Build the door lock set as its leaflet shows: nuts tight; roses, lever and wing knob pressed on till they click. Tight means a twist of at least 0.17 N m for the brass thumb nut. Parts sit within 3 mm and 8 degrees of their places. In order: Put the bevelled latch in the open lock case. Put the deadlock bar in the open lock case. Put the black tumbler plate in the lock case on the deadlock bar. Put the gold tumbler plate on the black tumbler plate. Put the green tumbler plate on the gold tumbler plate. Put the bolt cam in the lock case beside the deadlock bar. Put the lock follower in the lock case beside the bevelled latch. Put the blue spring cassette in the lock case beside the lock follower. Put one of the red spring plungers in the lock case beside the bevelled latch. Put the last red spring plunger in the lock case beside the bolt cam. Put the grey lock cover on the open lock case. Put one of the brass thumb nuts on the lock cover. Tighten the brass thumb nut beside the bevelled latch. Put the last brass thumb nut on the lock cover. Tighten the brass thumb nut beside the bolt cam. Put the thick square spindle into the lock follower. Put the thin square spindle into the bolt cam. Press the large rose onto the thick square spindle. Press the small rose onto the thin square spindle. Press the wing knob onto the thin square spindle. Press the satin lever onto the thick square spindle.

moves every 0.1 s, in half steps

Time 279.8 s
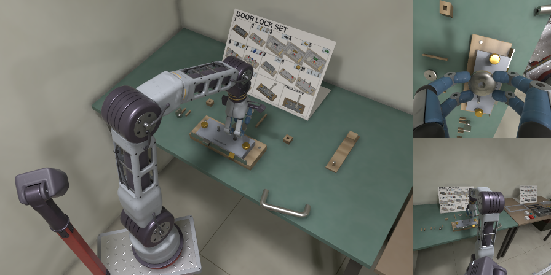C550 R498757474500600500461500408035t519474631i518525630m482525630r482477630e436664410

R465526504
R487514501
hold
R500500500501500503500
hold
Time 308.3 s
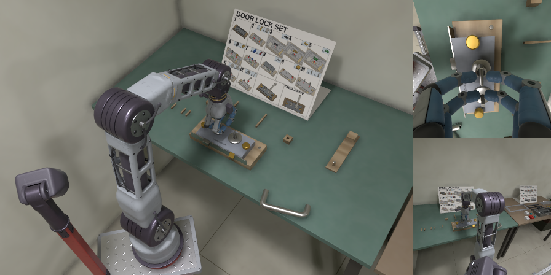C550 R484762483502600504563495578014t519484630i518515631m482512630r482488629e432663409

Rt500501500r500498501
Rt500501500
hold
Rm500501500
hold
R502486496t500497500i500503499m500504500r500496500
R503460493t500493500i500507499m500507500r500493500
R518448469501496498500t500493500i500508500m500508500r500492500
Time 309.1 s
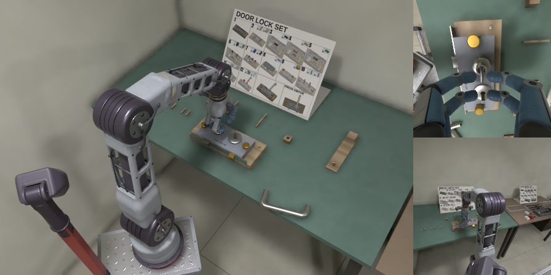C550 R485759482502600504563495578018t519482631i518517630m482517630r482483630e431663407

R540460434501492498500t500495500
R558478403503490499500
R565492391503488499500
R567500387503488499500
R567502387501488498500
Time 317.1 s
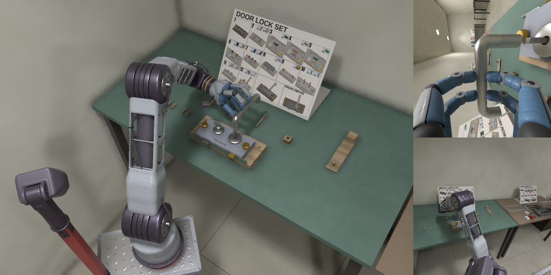C550 R507746487578513439490599508013t519485630i518514630m482514630r482485630e439680453

R496522505
R497518503497502501500
hold
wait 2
R500500500
R500502500503498499500
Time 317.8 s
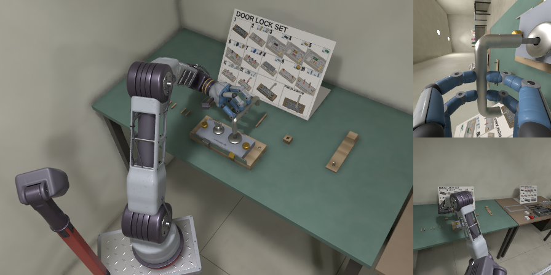C550 R507749487577512438490599507013t519485630i518514630m482514630r482485630e439681455

R500506500
R500508500t499518487i501472478r501529478
hold
hold
hold
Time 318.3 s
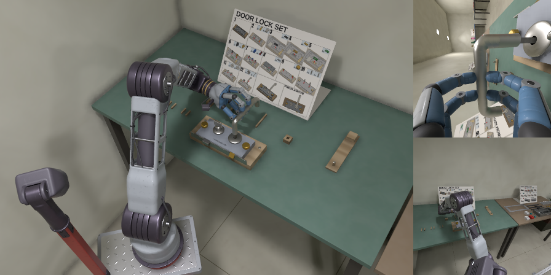C550 R507750487578513438490599508013t517484630i518513630m482514630r482485630e439681456

R500516500501500498500
R497530501
R497532501503500499500
R500522500
R500518500
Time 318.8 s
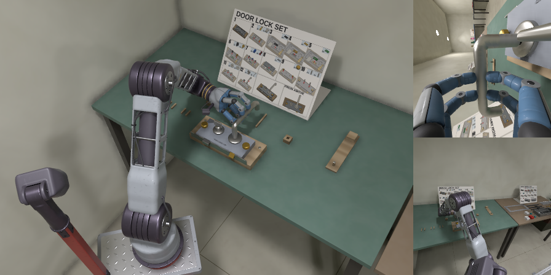C550 R507755487578512439492599509013t517484630i518514630m482514630r482485630e440684459

R500514500
hold
R500508500
hold
hold
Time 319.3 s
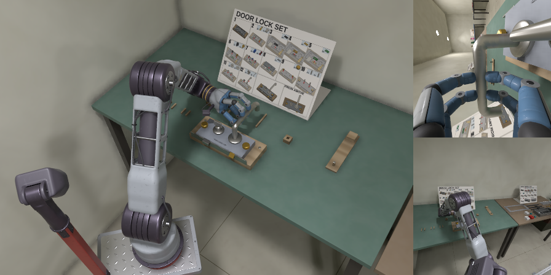C550 R507757487578512439492599509013t517484630i518513630m482514630r482484630e440684459

R500502500
R499496502
hold
hold
Rt501515490i500478485m500478486r500523485
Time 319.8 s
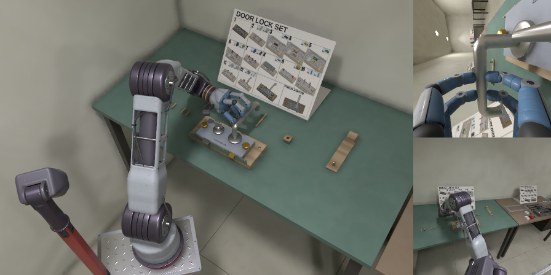C550 R507756487578513439491599510013t517484630i518513630m482514630r482485631e440684459

Rt501505497i500492496m500492496r500509496
Rt500499500i500499500m500499500r500501500
Ri500501500m500501500r500499500
Rt500498500
Rt500498500i500501500m500501500r500499500
Rt500497500i500503499m500503499r500497499
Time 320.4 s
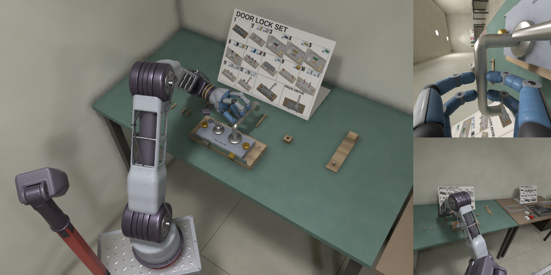C550 R507756487578513439491599510017t518482630i518515631m482516631r482483631e440684459

Rt500495500i500508499m500508499r500493499
Ri500508500r500494500
Rt501498500m500505500
Ri500502500r500499500
Rm500500501
hold
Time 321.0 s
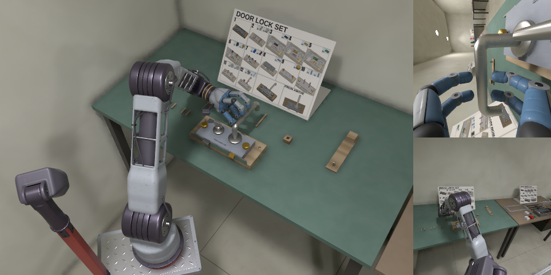C550 R507756487578513439491599510029t518478630i518523630m482523630r482478631e440684459

hold
R480496515t500498500i500502500m500501500r500498500
R459490528t500495500i500505501m500505500r500495500
R447468525t500491501i500508501m500509500r500492500
R447442505t500490504i500510504m500511504r500489504
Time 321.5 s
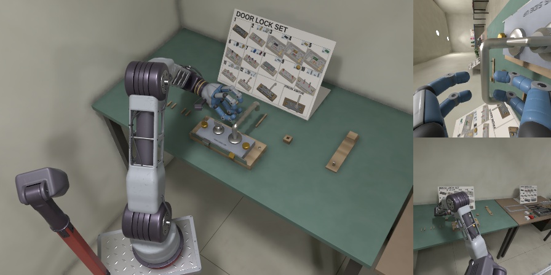C550 R499752492578513439491599509041t518471631i518528631m482528631r482472631e436684459

R453416482t500490507i500511507m500511507r500489507
R463408466r500492507
R473418462i500504504
R480440471t500499501
R489468486
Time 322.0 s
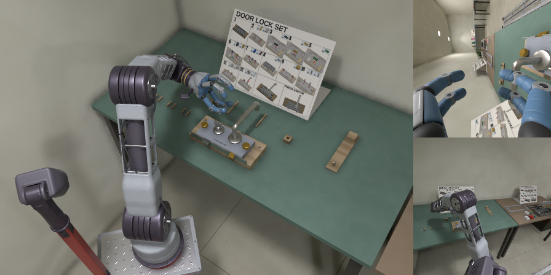C550 R491732485578513439491599510059t518463638i518538638m482538638r482462638e430674444

R495488496
hold
hold
Rt500500501
hold
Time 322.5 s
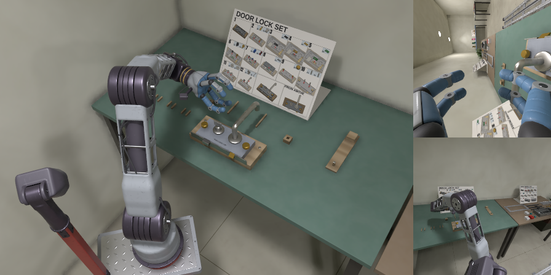C550 R490732484578513439491599510059t518463638i518538638m482538638r482462638e430673443

hold
hold
hold
hold
hold
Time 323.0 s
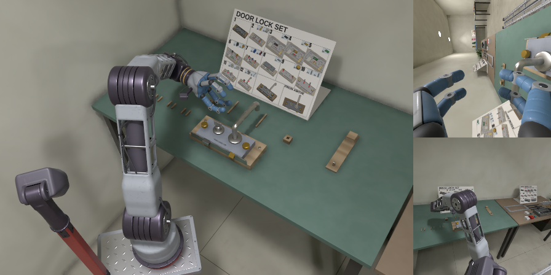C550 R490732484578513439491599510059t518463639i518538638m482538638r482462638e430673443

done
